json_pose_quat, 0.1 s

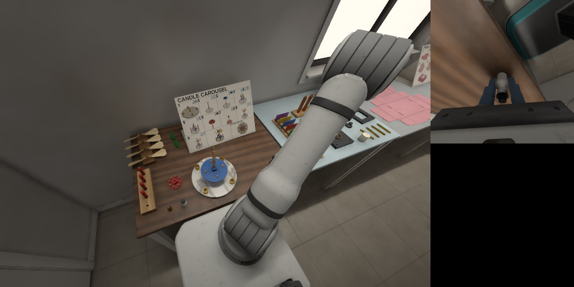R 256 -247 26, 17 29 -94, -87 50 -1, 25. Base. Camera -5 123 728, 59 -22 -78, -36 -93 0
{"arm": {"position": [0.256, -0.247, 0.026], "rotation": [0.152, -0.494, 0.852, 0.085], "gripper": 0.025}, "base": [0.000, 0.000, 0.000]}

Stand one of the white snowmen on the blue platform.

{"arm": {"position": [0.255, -0.246, 0.029], "gripper": 0.019}}
